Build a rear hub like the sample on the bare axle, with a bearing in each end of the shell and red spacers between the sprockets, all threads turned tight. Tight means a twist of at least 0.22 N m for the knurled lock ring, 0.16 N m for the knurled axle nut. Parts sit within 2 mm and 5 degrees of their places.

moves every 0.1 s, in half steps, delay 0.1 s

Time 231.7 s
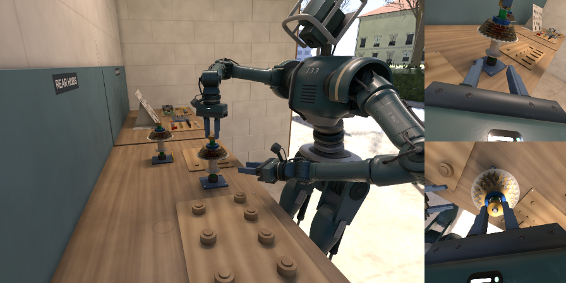C518 R498571477500600499411500546028e511509552 L525592457420516558559500581047e613554372

R498498500499626498500
R498498500499626498500
R498498500499626498500e503484497
R498498500500624498500
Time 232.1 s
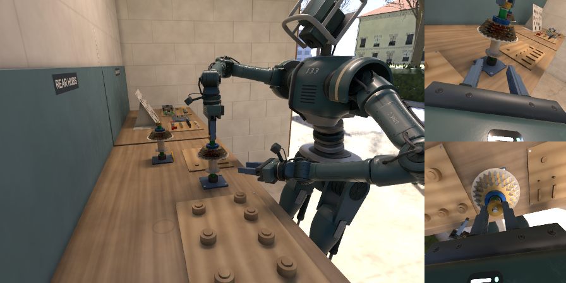C518 R498571477500600500492500600028e512507551 L525592458420516558559500581047e613554372

R498498500500624500500
R498498500500624500500e506480501
R498498500500624498500
R498498500500624498500
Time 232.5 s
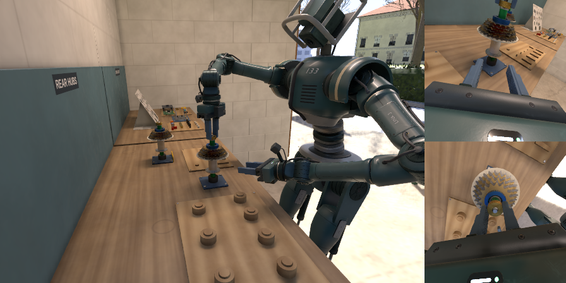C518 R498571477500600500573500569028e512504550 L525593458420516558559500581047e613554372

R498498500500616498500e507478498
R498498500500574500500
R498498500500528500500
hold
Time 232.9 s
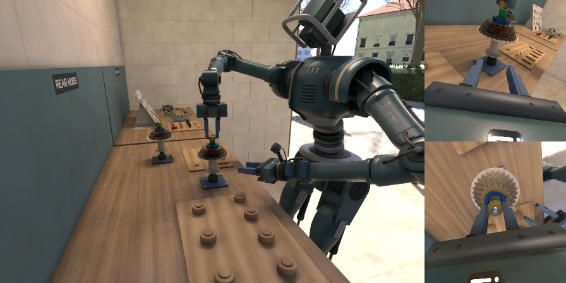C518 R498571477500600500600500510028e513500550 L525592458420516558559500581047e613554372

hold
R498498500500450500511
R498498500500400502500
R500498500500378502500e495516503
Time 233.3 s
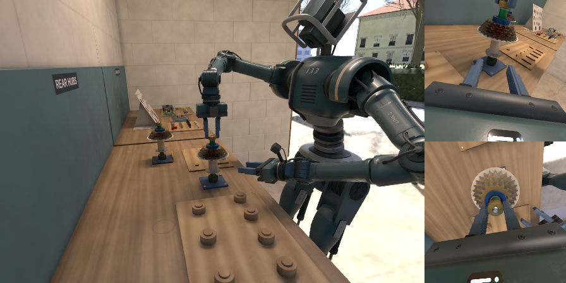C518 R498571477500600499595500532035e513501550 L525592458420516558559500581047e613554372

R502500500500378502500
R502500500500378502500
R500502502500378500500e497514503
R500502502501378502500
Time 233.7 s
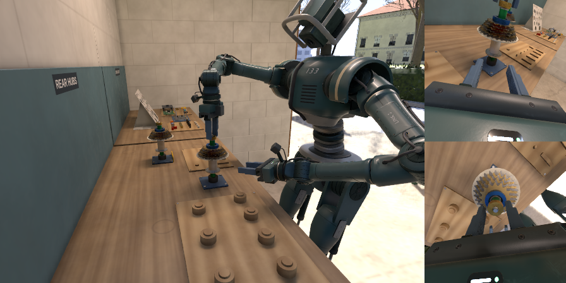C518 R498571477500600499535501594039e512505551 L525593458420516558559500581047e613554372

R500500500501376502500
R500500500500376502500e497512503
R500500500500378500500
R500500500500378502500
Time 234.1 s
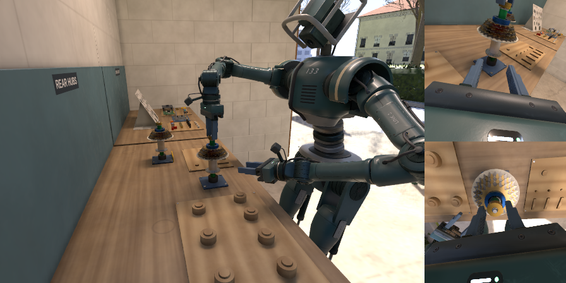C518 R498571477500600499450501586039e512507551 L525592457420516558559500581047e613554372

R500500500500376502500e498512501
R500500500500376502500
R502500500500378502500
R500500500500378502500e499508498
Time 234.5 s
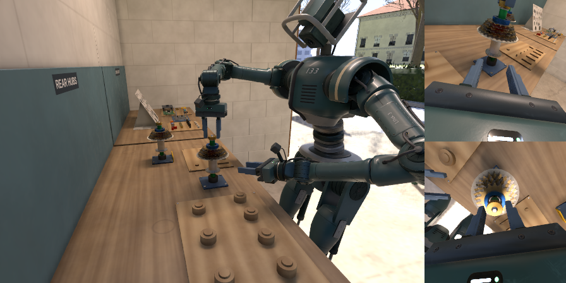C518 R498571477500600499403501526039e511510552 L525592458420516558559500581047e613554372

R500500500501378502500
R500500500500376502500
R500502500500378502500e498510500
R500500500500378502500
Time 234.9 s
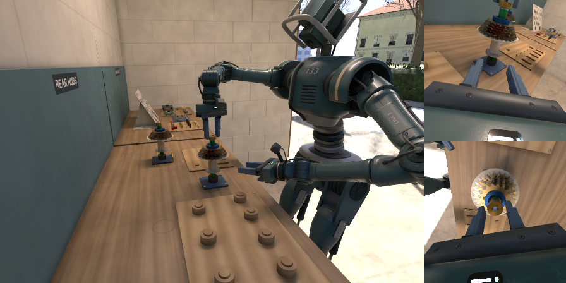C518 R498571477501600499426500433039e511513552 L525593458420516558559500581047e613554372

R500500500500378502500e500502500
R500500500500376502500
R500500500500378502500
R500500500500378502500e499506498
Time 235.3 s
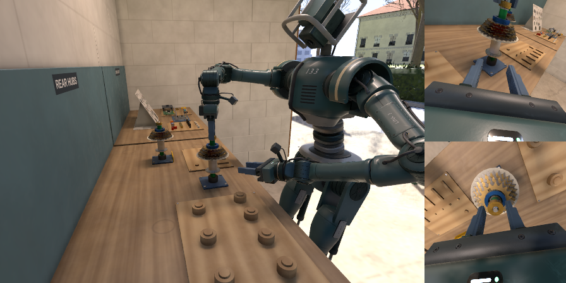C518 R498571477500600499505499400039e511514552 L525593458420516558559500581047e613554372

R500500500500378502500
R500500500500376502500
R500500500500384502477e500502500
R500500500500426500500
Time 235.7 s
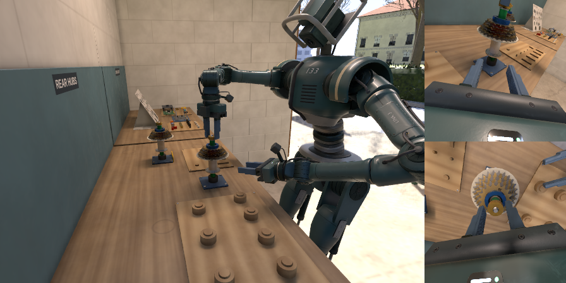C518 R498571477500600499580499441039e510516552 L525593458420516558559500581047e613554372

R500500500500472500500
hold
R498500501500508500500
R498500501500550500500
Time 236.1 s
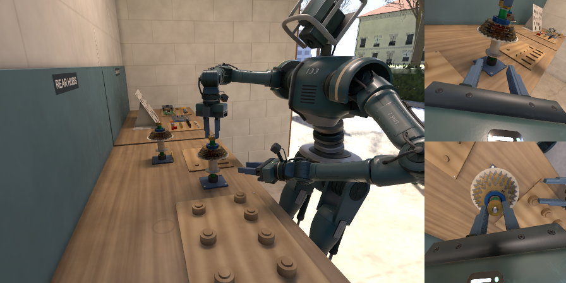C518 R498571477501600499591499460029e510515552 L525592458420516558559500581047e613554372

R498500501500596500500
R498500501500620498500e500496500
R498500501500624498500
R498500501500626498500e500492498
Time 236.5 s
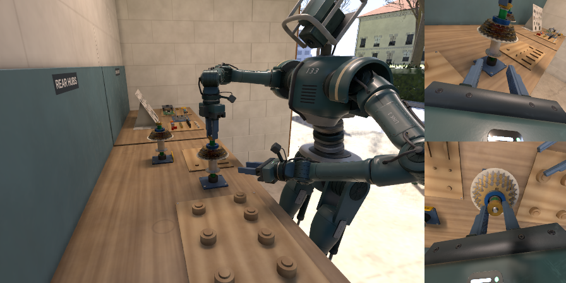C518 R498571477500600499547499412029e510515552 L525592457420516558559500581047e613554372

R498500501500626498500
R498500501500624498500e502486500
R498500501500624498500
R498500501502626499500
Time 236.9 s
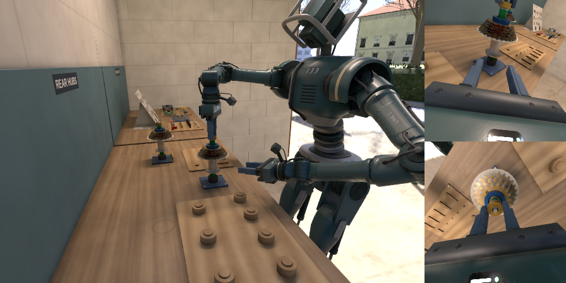C518 R498571477501600499462499407029e511513552 L525593458420516558559500581047e613554372

R498500501502626499500e501492496
R498500501500624498500
R498500501500624498500e502486500
R498500501500626498500
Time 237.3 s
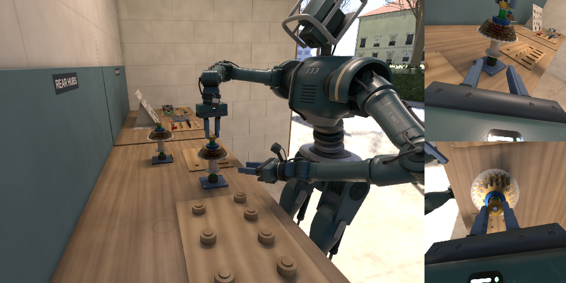C518 R498571477500600499408500461029e511512552 L525592457420516558559500581047e613554372

R498500501500626498500
R498500501501624496500e502488499
R498500501501624496500
R498498501500626498500
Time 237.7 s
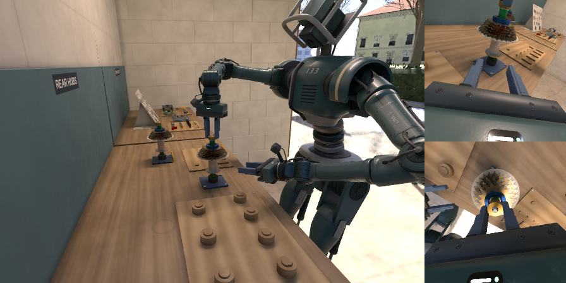C518 R498571477500600500417500556029e511509552 L525593458420516558559500581047e613554372

R498498500500626498500e503486497
R498498500500626498500
R500500500500470500500
hold
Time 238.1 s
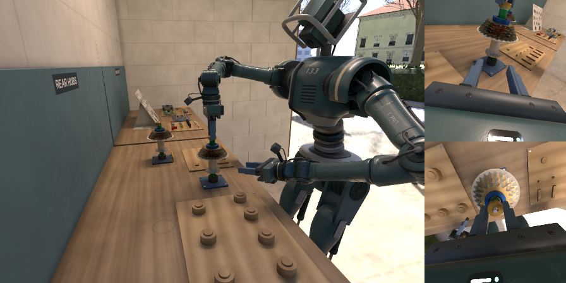C518 R498571477500600500484500599029e512507551 L525593458420516558559500581047e613554372

hold
hold
hold
R501500502500522500500
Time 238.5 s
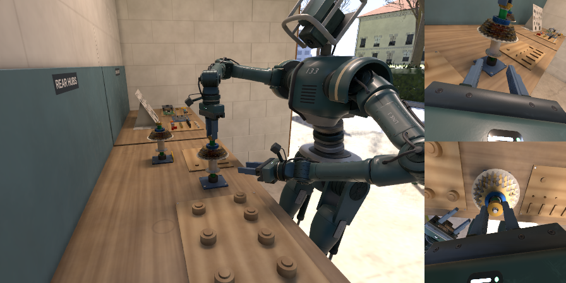C518 R498571477500600500447500585028e511509551 L525592457420516558559500581047e613554372

R501500502500544500500
R500500500500554500500
R500500500500556500500e502488499
R500500500500556500500
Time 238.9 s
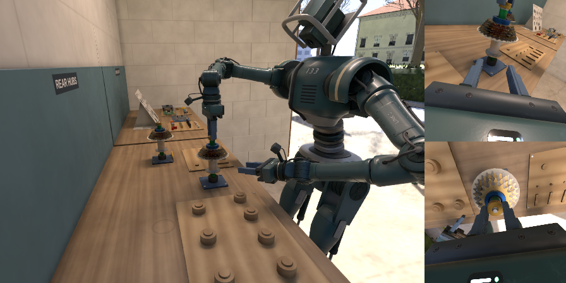C518 R498571477500600500474500596028e511508551 L525592458420516558559500581047e613554372

R500500500500552500500
R500500500500534500500
hold
hold
